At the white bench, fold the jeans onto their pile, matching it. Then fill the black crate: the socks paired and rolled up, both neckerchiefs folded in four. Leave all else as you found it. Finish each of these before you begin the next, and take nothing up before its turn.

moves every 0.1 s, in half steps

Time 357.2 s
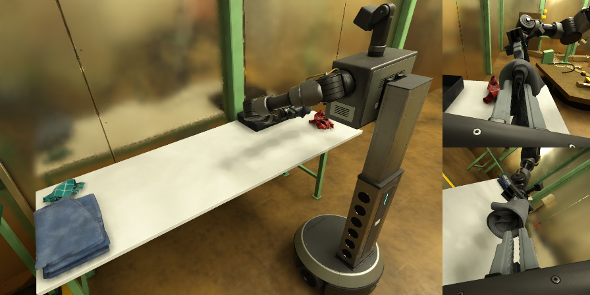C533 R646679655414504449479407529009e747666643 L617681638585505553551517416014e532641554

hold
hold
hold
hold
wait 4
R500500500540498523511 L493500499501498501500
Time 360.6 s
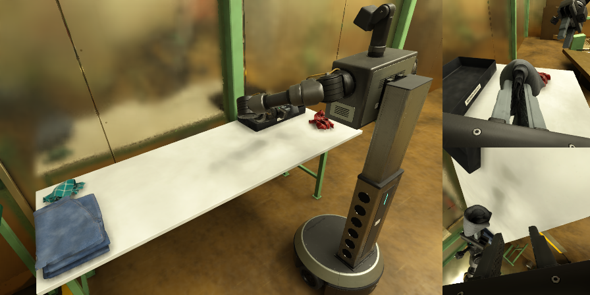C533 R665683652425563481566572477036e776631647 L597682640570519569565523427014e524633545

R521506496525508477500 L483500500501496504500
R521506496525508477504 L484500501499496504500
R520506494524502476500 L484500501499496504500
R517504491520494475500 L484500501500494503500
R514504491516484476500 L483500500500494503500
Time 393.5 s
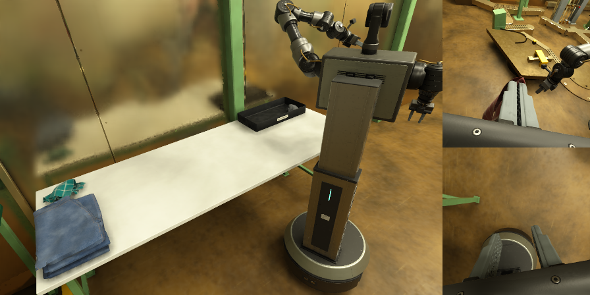C533 R784702602503598517582508443043e808610546 L708596648588547505505500400002e588544666

R499500504 B475502452
B479501462
L499502504 B485501473
R499500504 B490501482
L499502507 B495501491
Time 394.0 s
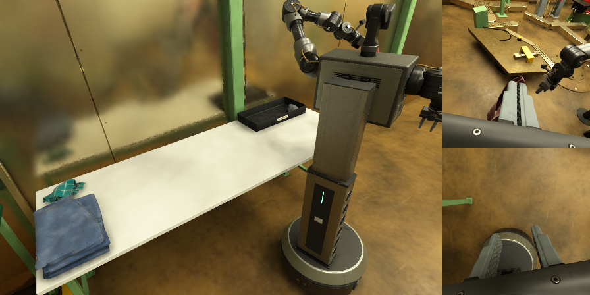C533 R784702581505598517575508434043e801610517 L714596635588547495494500400002e599544666

R500500506 B494501498
L499500504 B486501500
B475501500
L491494489 B464501502
R493494490 B454500504
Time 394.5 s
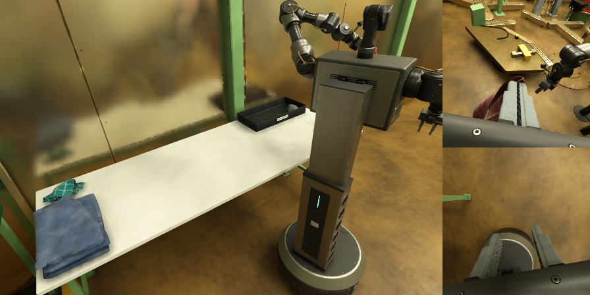C533 R776703571505599516574507433043e793610509 L706596626588547493493500400002e593545660

B446500505
B440500503
B436500502
B434500502
B435500502
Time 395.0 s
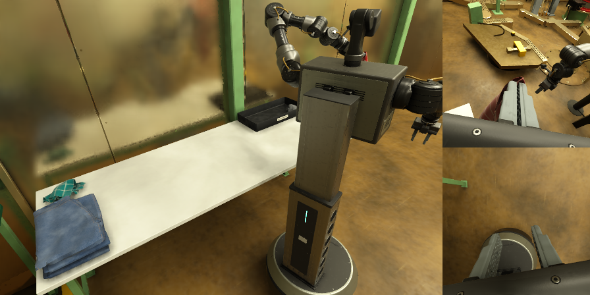C533 R752702547505598517574507433043e771610486 L682596602588547494493500400002e569545636

B436500502
B439500502
B444500502
B453500502
B462500502
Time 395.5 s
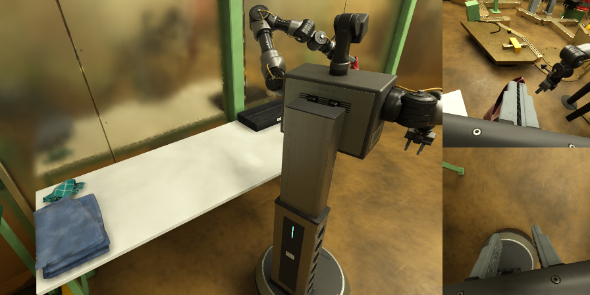C533 R731702526505598517574507434043e749610464 L660596580588547494493500400002e547544613

B473500501
B484500501
B494500501
B499500504
B501500510
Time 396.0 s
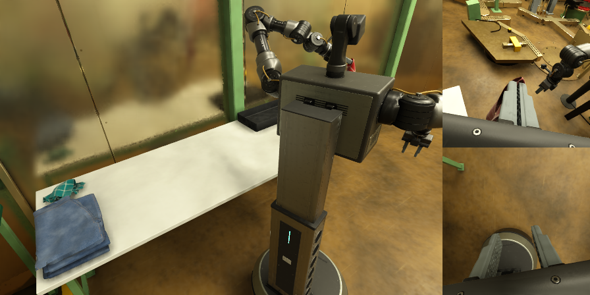C533 R727702524505598517575507435043e744610460 L655596577588547496495500400002e540544607

B501500518
B500500527
L493498499 B500500535
R496498501 B500500542
B500500548
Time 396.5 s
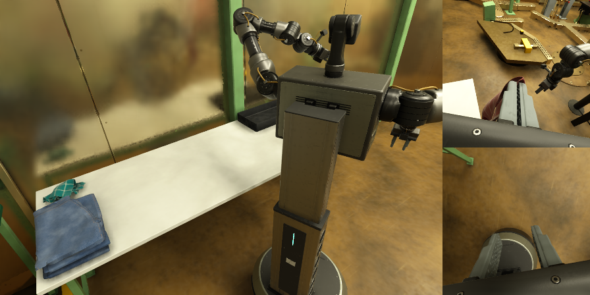C533 R719702541503598517583507445043e744610477 L642596584588547507507500400002e526545600

B500500555
B500500561
R499498501 B500500566
R497498500 L496498499500498500500 B500500571
B499500575
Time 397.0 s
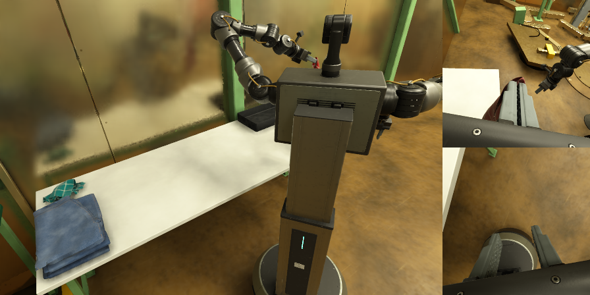C533 R699702571498598517594508467043e740610514 L613596594584547528532500405002e498545581

B499500577
B500500580
B500500581
R500500500 B500500582
B500500583
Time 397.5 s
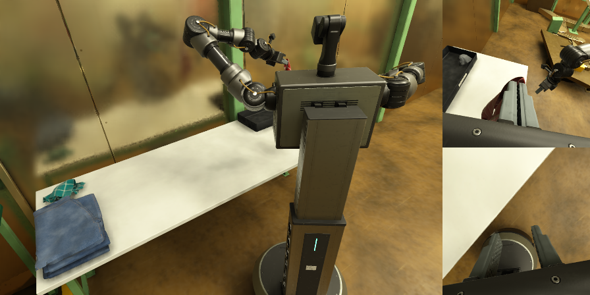C533 R665702599493598516600507497043e721610556 L576596595571547552559500420002e471544548

B500500583
B499500582
B499500580
B500500578
B500500574
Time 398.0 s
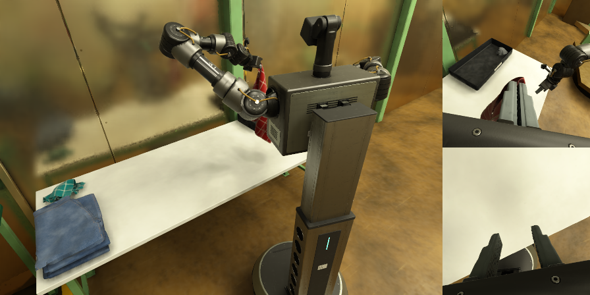C533 R625702615489598513596507527043e691610592 L541596585552547571581500441002e454544508

B500500569
B500500565
B500500560
B499500554
B499500547
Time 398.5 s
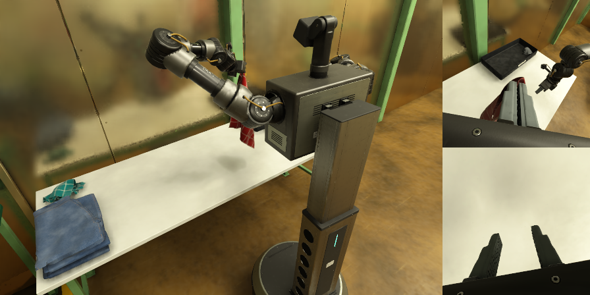C533 R592702619486599510587507548043e660610612 L518596571534547581592500461002e450544475

R503500500 L503500500 B500500540
B500500533
B500500525
R503500500 B500500518
L504498501 B500500510
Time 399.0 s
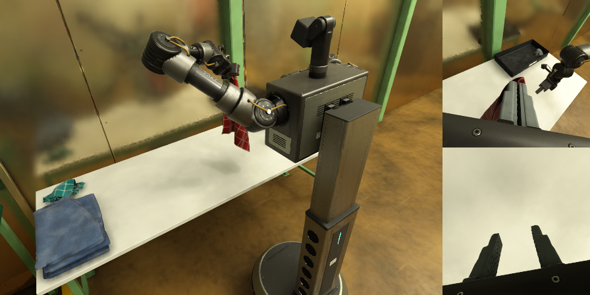C533 R578702619485599509582507556043e644610619 L509596563526547584595500470002e451544459

R503498500
hold
L500500500
hold
hold
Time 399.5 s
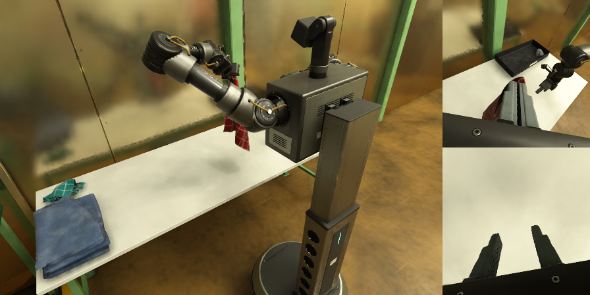C533 R578702619485598509582507557043e643610620 L509596563526547584596500471002e452544458

hold
hold
hold
hold
hold
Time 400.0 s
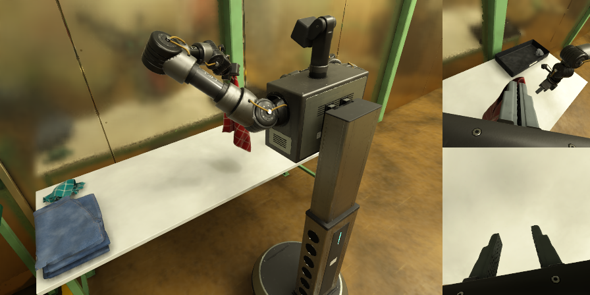C533 R578702619485598509582507557043e644610620 L509596563526547584596500471002e452544458

hold
hold
hold
hold
hold
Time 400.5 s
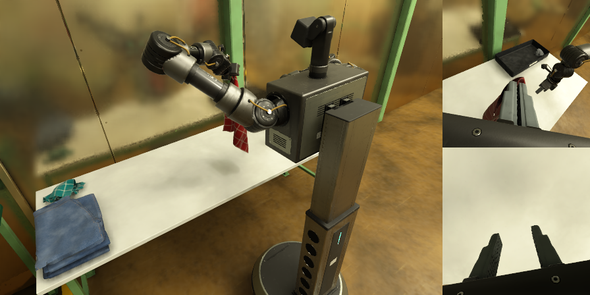C533 R578702619485598509582507557043e644610620 L509596563526547584596500471002e452544458

hold
hold
hold
hold
hold
